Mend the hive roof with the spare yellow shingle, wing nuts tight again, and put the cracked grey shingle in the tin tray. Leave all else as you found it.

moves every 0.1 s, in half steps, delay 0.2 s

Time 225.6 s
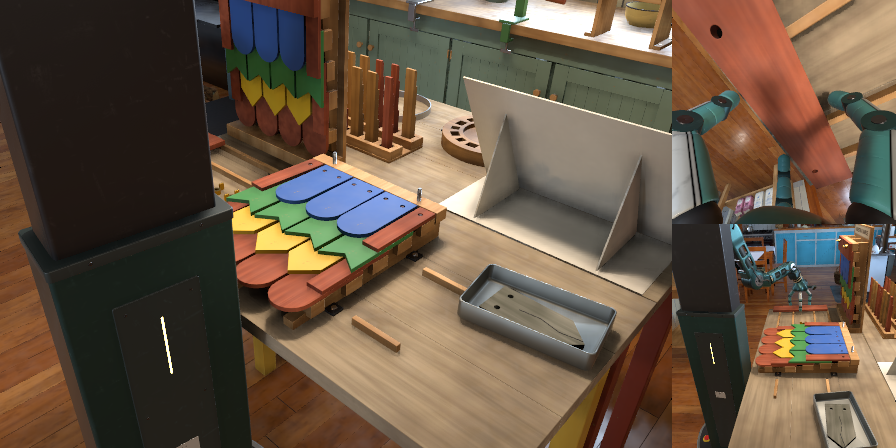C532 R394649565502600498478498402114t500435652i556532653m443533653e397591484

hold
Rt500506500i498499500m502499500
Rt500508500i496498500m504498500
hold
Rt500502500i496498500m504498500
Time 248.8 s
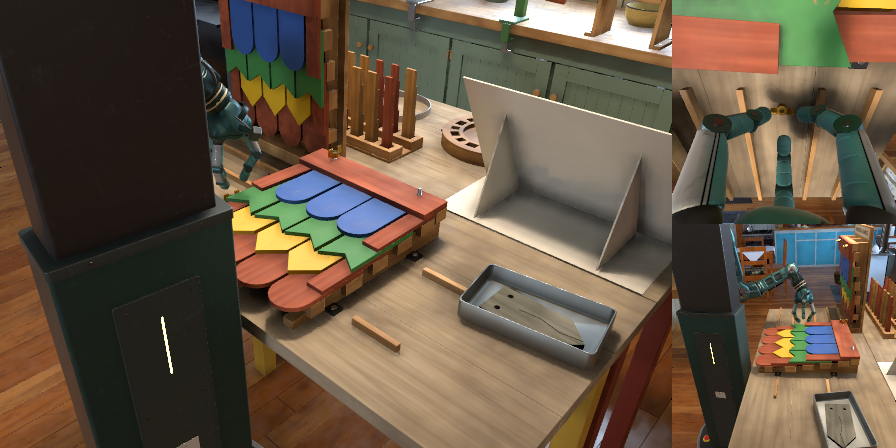C532 R443644523500600500404500472036t500474652i523513653m477513652e404598457

hold
hold
hold
hold
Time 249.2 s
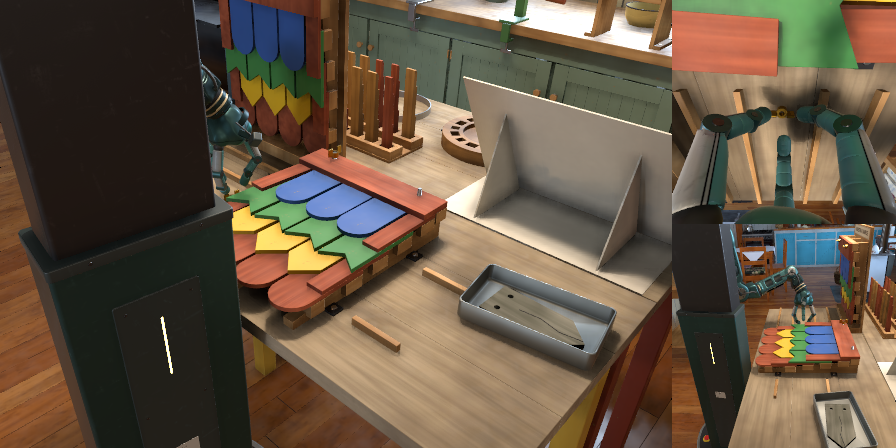C532 R443644523500600500404500472036t500474652i523513653m477513652e404598457

R499504502500508500500
R500510504500518500500
R501514507500522500500
R501518507498520499500
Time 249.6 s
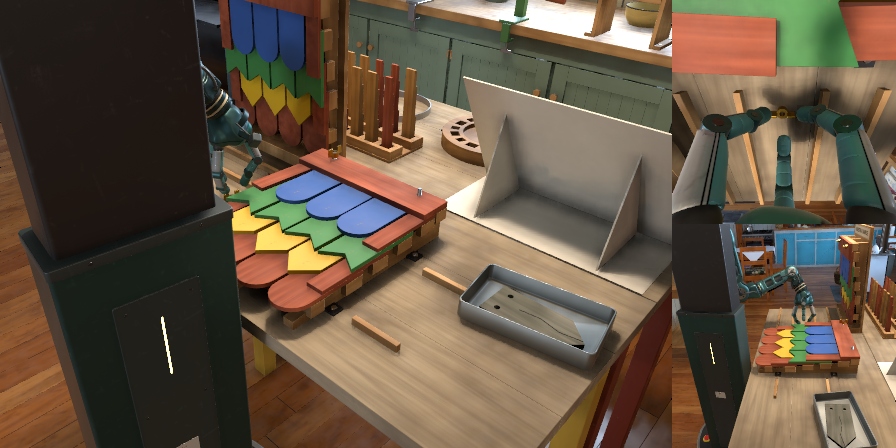C532 R443645524500600500402500478036t500474652i523513653m477513652e405598458

R500530504498512499500
R500540500
R499528497
R499510497
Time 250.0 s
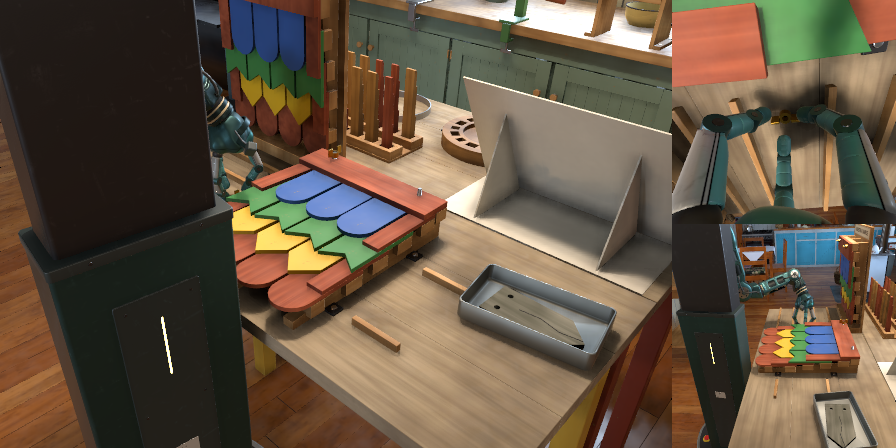C532 R444651525500600499401500487036t500474652i523513653m477513652e405598460

hold
hold
Rt500505500i495497500m504498500
hold
hold
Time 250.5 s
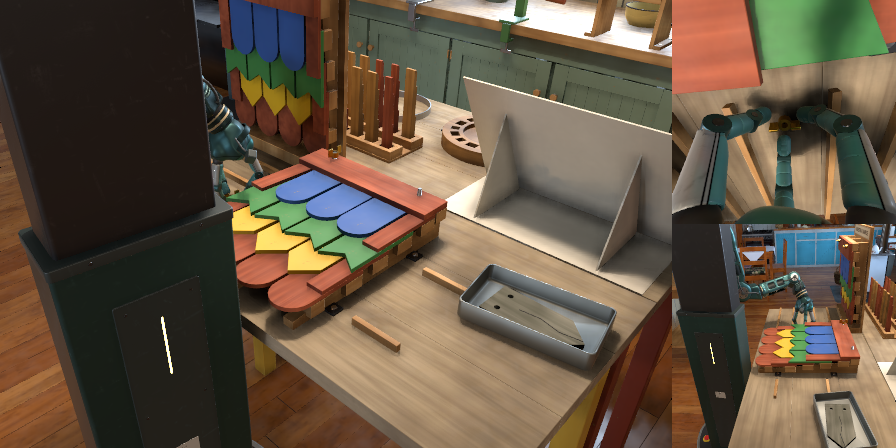C532 R443652524500600500401500487035t500474652i522513653m477513652e405598460

Rt500505500i495497500m504498500
Rt500505500i495497500m504498500
Ri495497500m504498500
Rt500505500i495497500m504498500
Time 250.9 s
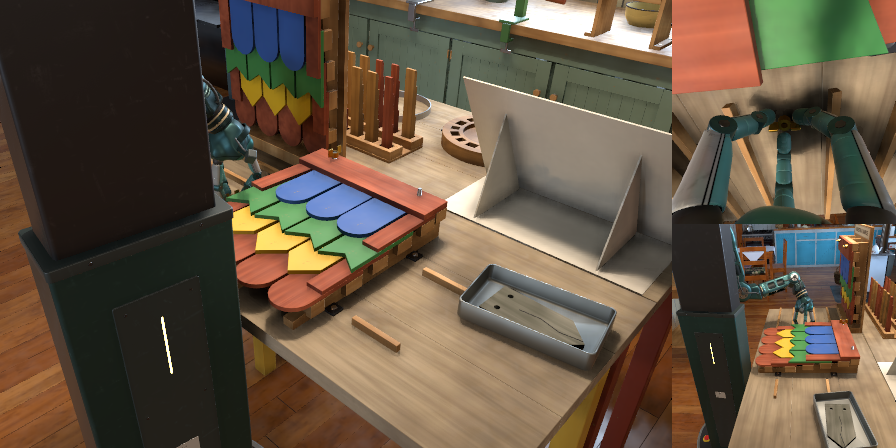C532 R443652524500600500401500487022t500481652i516509653m482510652e405598460

Rt500505500i495497500m504498500
Ri495497500m504498500
Ri499500499m500500499
Rt500503498i494497497m505497497
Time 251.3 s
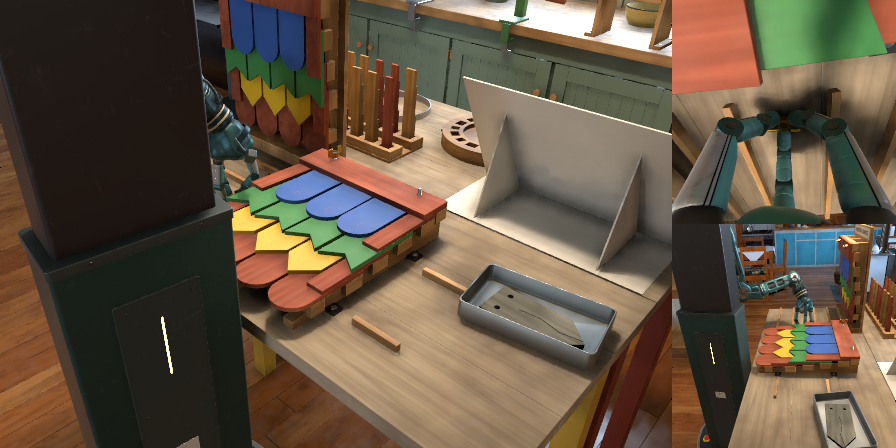C532 R443652524500600499401500487014t500486653i512507654m484509653e405598460

Rt500507496i490494493m510494494
Rt500509495i486492492m514492493
hold
R500492500
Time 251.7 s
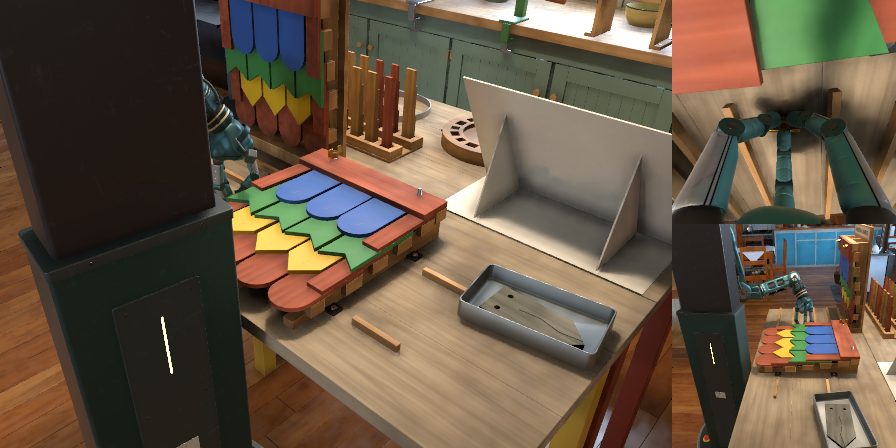C532 R443652525500600500401500487012t500487652i511506652m485508652e405598460

R500480500i488493494m512493494
R499470502
R500466500
R500474500
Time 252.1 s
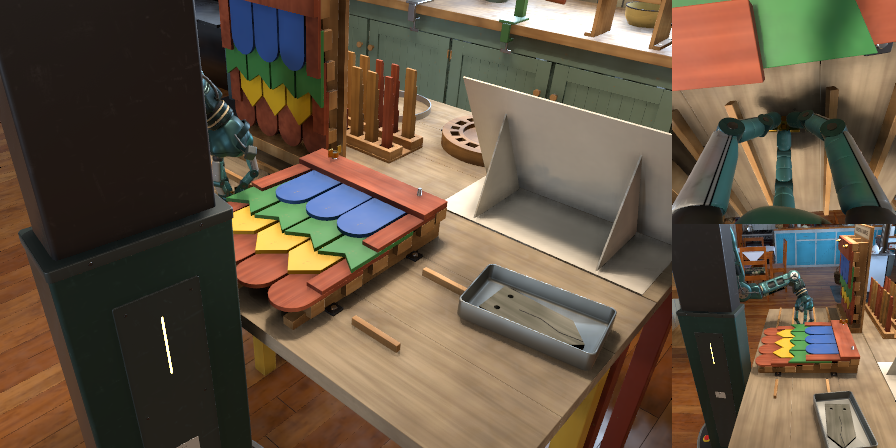C532 R443649524500600500401500487011t500487652i511506652m486508652e405598460

R500488500
hold
hold
R502458501
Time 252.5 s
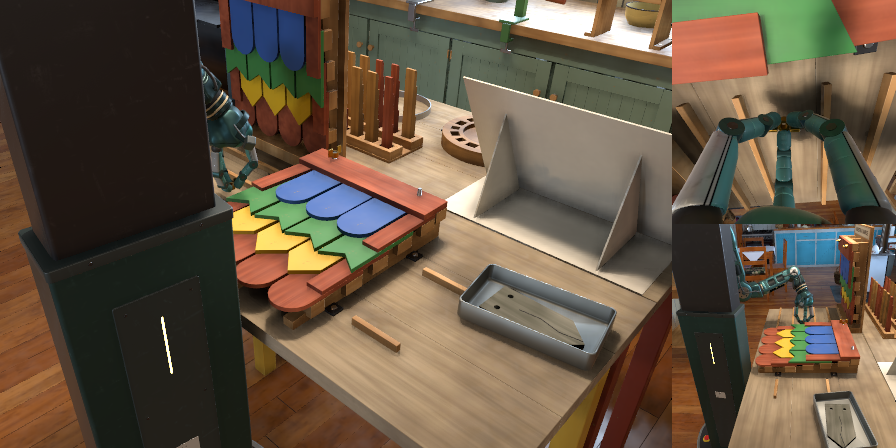C532 R443645524500600500401500487011t500487652i511506653m486508652e405598460

R504418500
R520406496502502501500
R539420487499504502500
R566448480499506502500
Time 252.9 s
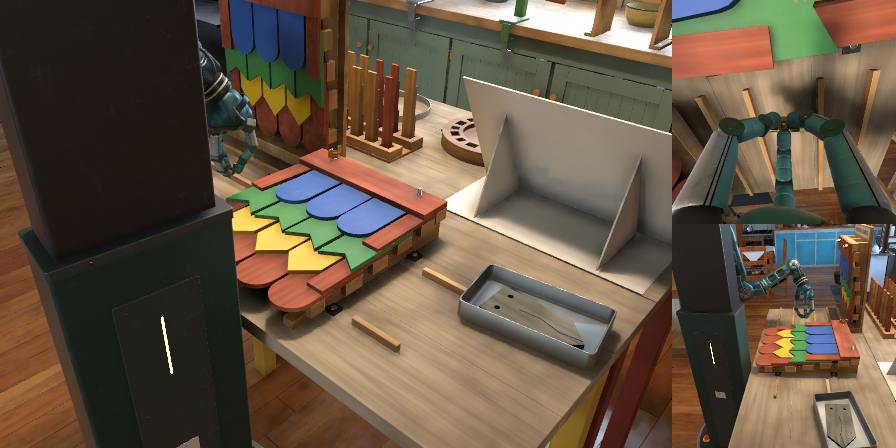C532 R445632524500600500401500488011t500487652i511506653m486508652e406598463

R586478476498508499500
R595494471498508499500
R597498470500508500500
R597500470500508500500
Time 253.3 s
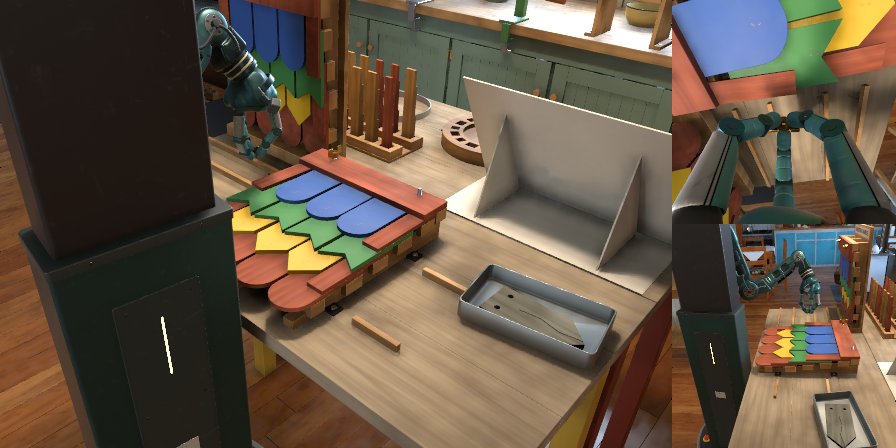C532 R461625519499600500400499493011t500487652i511506653m486508652e413596467

R595500471501508498500
R595500471501508498500
R597500470499510497500
R597500472499510497500
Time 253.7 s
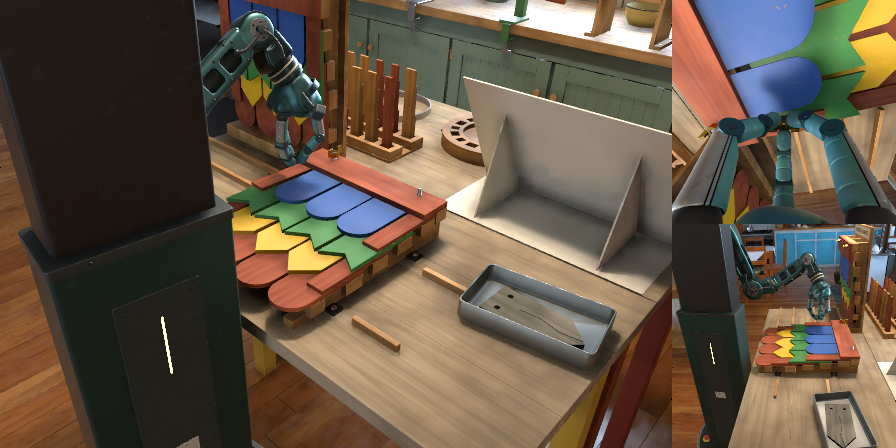C532 R482626513499600500400499499011t500487652i511506653m486508652e422594470

R597500472501508498500
R597498472501508498500
R596498469499508497500
R595500471501508498500
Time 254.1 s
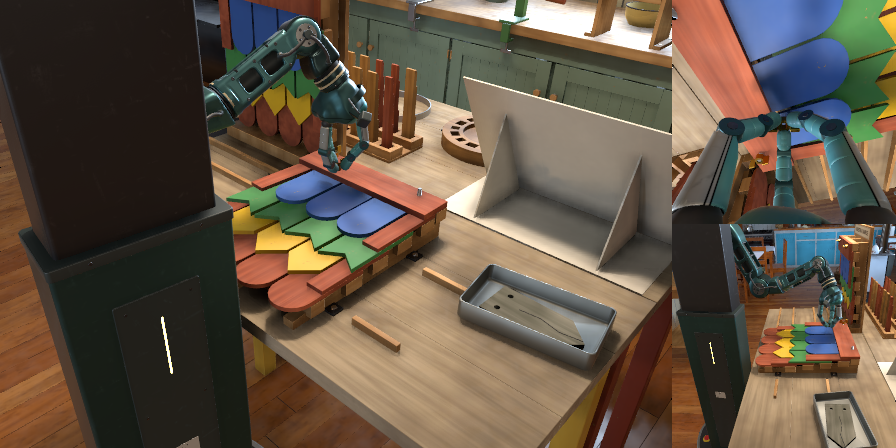C532 R503626507499600500400499505011t500487652i511506653m486508652e434589472

R595500471501508498500
R597498470501508498500
R594498473499508497500
R576500478499508497500
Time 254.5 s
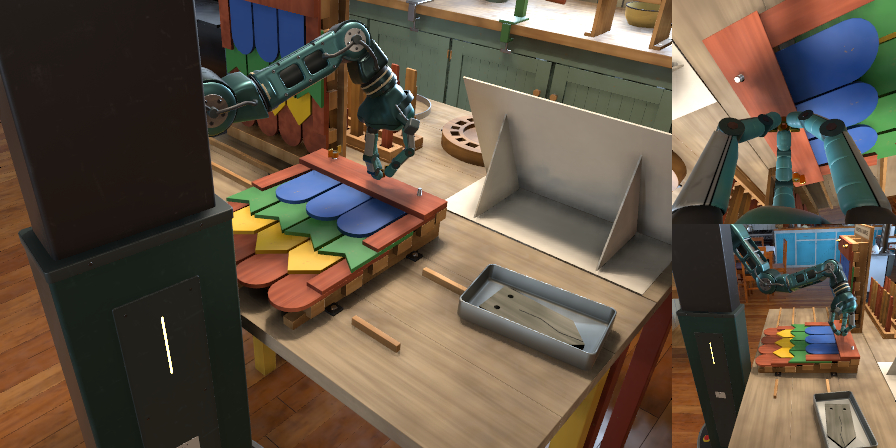C532 R523626500499600500401499511011t500487652i511506653m486508652e448581473

R554502483
R528500491501502498500
hold
hold
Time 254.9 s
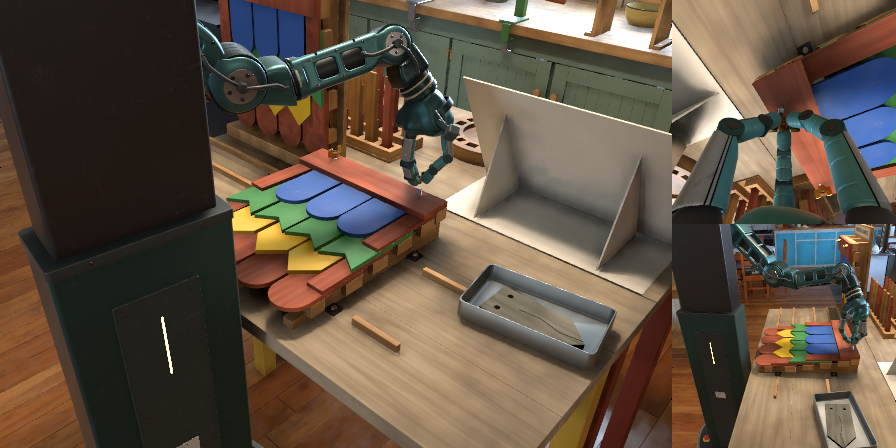C532 R536626496500600500401500515011t500487652i511506653m486508652e458573473

Ri487494493m512492494
R500500500
hold
hold
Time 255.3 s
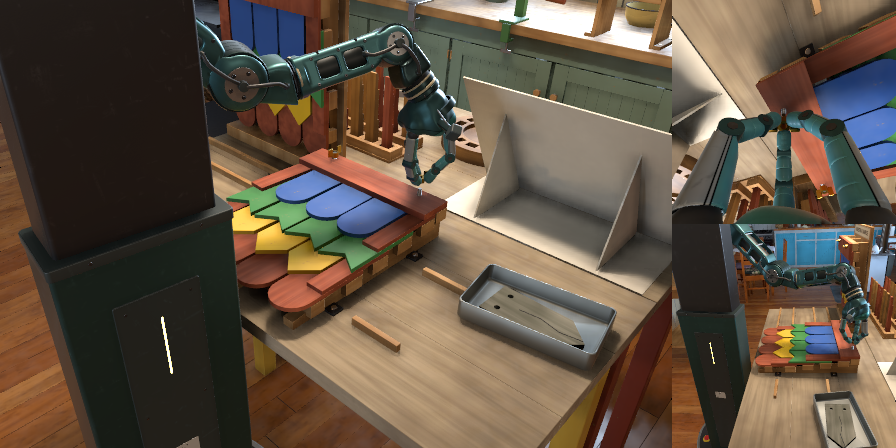C532 R536626496500600500401500515011t500487652i511506653m486508652e458573473

hold
R500508500
R500518500
R501518498
R501516498
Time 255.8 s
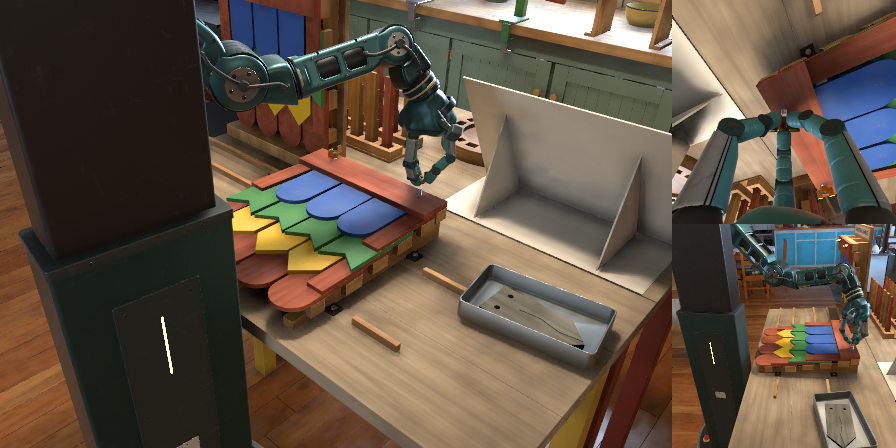C532 R536627496500600500401500515011t500487652i511506653m486508652e458573473

R500514500
R498514499i487494493m511492494
R498514499i488494493m511492494
Ri488494493m511492493
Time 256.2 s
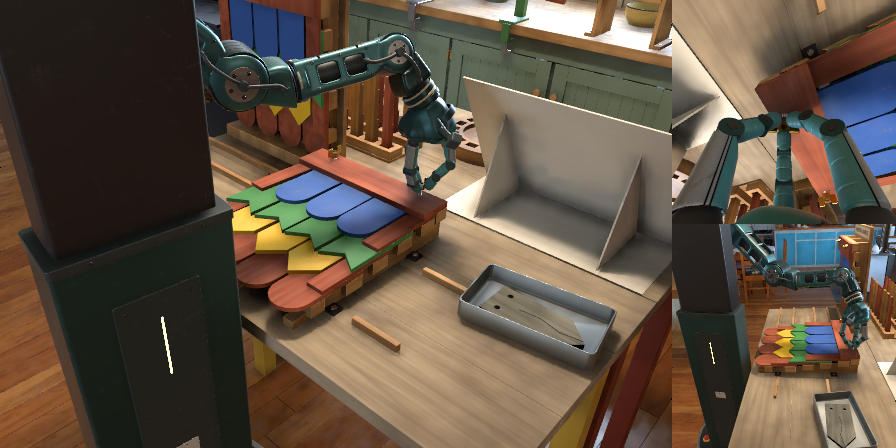C532 R536629496501600500401501515011t500487652i511506652m486508652e458573473

Ri489495494m511492494
Ri489495495m512492494
Rt500506497i492496496m509494495
Rt500502499i497499499m503498499
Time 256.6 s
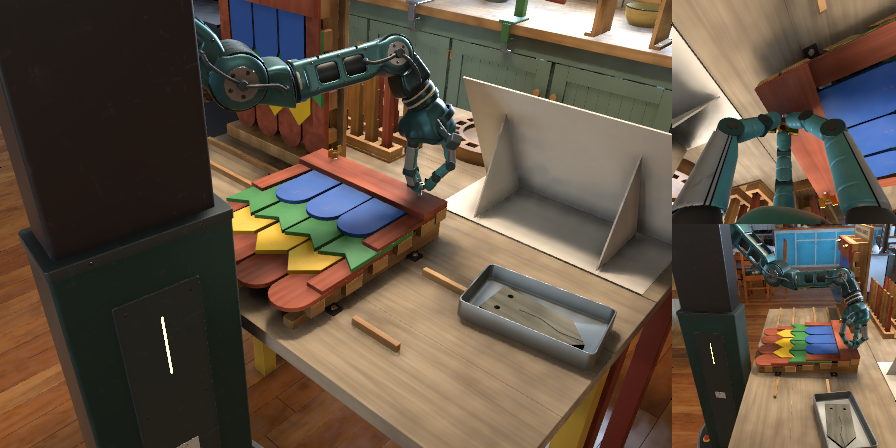C532 R536630496501600500401501515011t500487652i510506651m485508652e458573473

Rt500499500i501500500m499500500
Rt500499500
Rt500498500i501501500m499501500
Rt500498500i502501500m498501500
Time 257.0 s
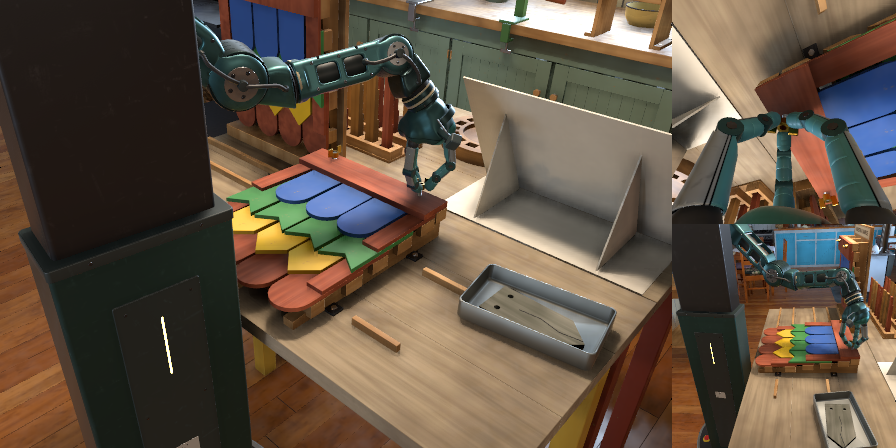C532 R536630496500600500401500515014t500485652i511507652m484509652e458573473

Rt500493500i506504500m495503500
Rt500488500i513507500m490506500
Rt500484500i517510500m487508500
Rt500482500i517510500m484509500
